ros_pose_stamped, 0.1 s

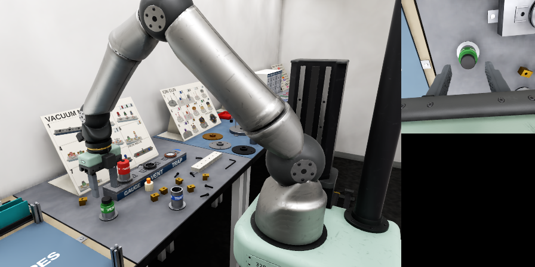R 135 -503 94, 0 0 -100, -100 0 0, 55. Base. Camera 582 109 494, -81 -50 -31, -53 85 -1
pose: {position: {x: 0.1347, y: -0.5030, z: 0.0944}, orientation: {x: 0.706, y: -0.708, z: 0.001, w: 0.001}}
gripper: {position: 0.0550}
base: {forward: 0.0000, left: 0.0000, turn_left: 0.000}

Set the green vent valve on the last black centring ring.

pose: {position: {x: 0.1347, y: -0.5030, z: 0.0864}, orientation: {x: 0.706, y: -0.708, z: 0.002, w: 0.001}}
base: {forward: -0.0002, left: 0.0000, turn_left: 0.000}
